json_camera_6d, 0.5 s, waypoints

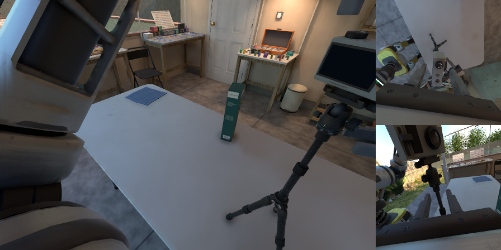R 291 25 279, -93 -19 32, 37 -56 74, 38. L 225 -151 198, 7 82 56, 96 -21 19, 58. Base. Camera 623, 0 -79 -61
{"right": {"position": [0.291, 0.025, 0.279], "rotation": [-0.045, -0.805, -0.591, 0.370, -0.563, 0.739], "gripper": 0.038}, "left": {"position": [0.225, -0.151, 0.198], "rotation": [-0.277, -0.528, 0.803, 0.959, -0.210, 0.193], "gripper": 0.058}, "base": [0.000, 0.000, 0.000]}

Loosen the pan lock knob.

{"right": {"position": [0.337, -0.058, 0.222], "rotation": [-0.373, -0.912, -0.174, 0.439, -0.338, 0.832], "gripper": 0.038}, "left": {"position": [0.187, -0.160, 0.293], "rotation": [0.408, -0.289, 0.866, 0.838, -0.257, -0.481], "gripper": 0.058}, "base": [0.000, 0.000, 0.000]}
